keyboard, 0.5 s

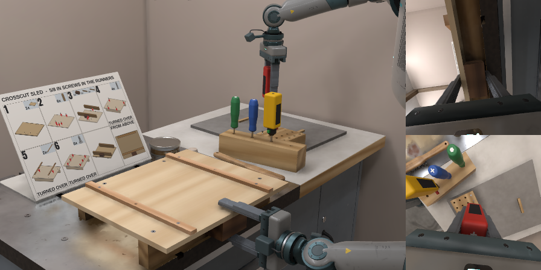R 233 440 1729, 1 100 0, -21 0 98, 42. L 57 581 1102, -73 0 68, 0 100 0, 70. Base. Camera 624, 0 32 95, 100 -1 0

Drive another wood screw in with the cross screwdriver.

R> r1 s1 e11 x10
